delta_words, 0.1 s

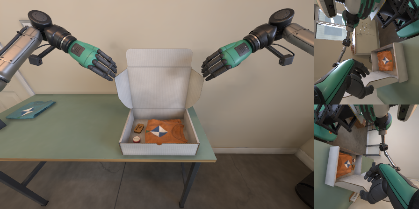R 211 151 431, -43 75 50, -74 3 -67, 33, tips 15 22 124, 21 70 125, 4 70 125, -12 71 121, -28 73 109. L -196 153 433, 45 75 48, -71 -2 70, 32, tips 15 -23 125, 21 -70 126, 4 -70 126, -13 -71 121, -27 -72 109. Base. Head 0 22. Camera 441, 0 56 83, 100 0 0

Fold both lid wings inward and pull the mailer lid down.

R left 7 down 12 away 7 close 7t500504500i500496500m500496500r500495500l501495500 L right 9 down 12 away 7 close 8t500497500i500504500m500503500r500505500l500504500 B500500500 E499501
